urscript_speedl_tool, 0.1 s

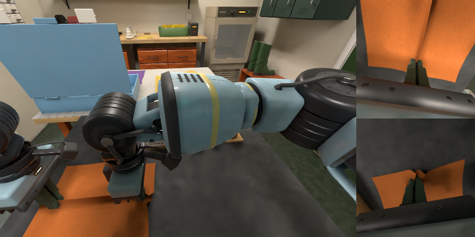R -88 343 179, 3 100 -1, 9 -1 -100, 3. L -274 343 162, 3 100 -1, 8 -1 -100, 3. Base. Camera 1177, 0 59 81, 100 0 0

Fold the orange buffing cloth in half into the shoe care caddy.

speedl(in_tool([0.002, 0.002, -0.097, 0.10, -0.05, 0.00]), a=5) # right
rq_move(243) # right
speedl(in_tool([0.007, 0.002, -0.101, 0.11, -0.03, 0.01]), a=5) # left
rq_move(241) # left
set_base([0.000, 0.000, 0.00])
